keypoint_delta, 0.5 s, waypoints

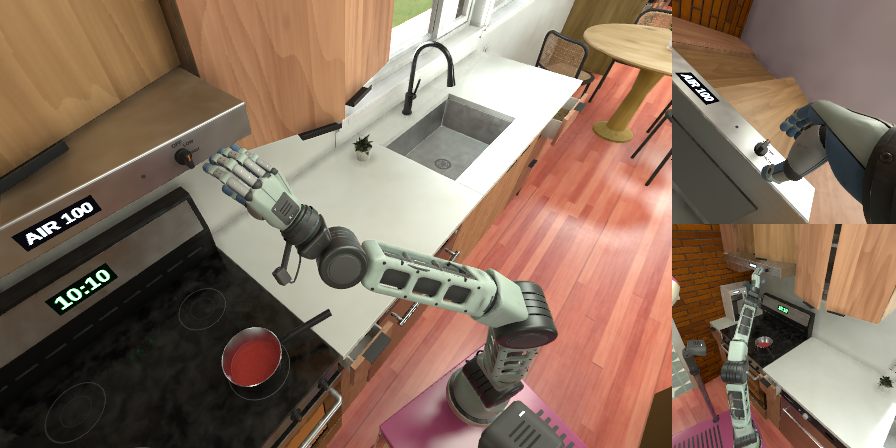R -171 337 381, -85 -16 50, -1 -95 -32, 53, tips 13 6 105, 18 72 105, 3 72 105, -11 73 102, -23 74 92. Camera 1946, -1 76 66, 100 2 0

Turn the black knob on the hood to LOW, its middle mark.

R468483502499488496500513505t500507500i500492500m500492500r500492500l500491500
